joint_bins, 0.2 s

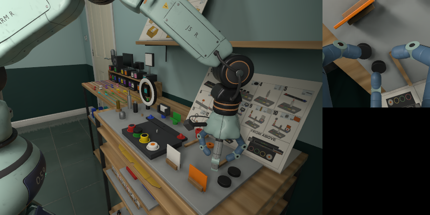R joints 18 45 77 3 52 -66, 557 -183 886, -1 0 -100, 68 73 0, 49, tips 0 -33 134, 28 17 134, -28 16 133. Torso joints 279. Base. Camera 281 -512 1195, 30 89 -35, 95 -32 1

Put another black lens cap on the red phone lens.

133 141 114 129 130 128 89 128 128 128 128 128 128 128 128 128 128 128 128 128
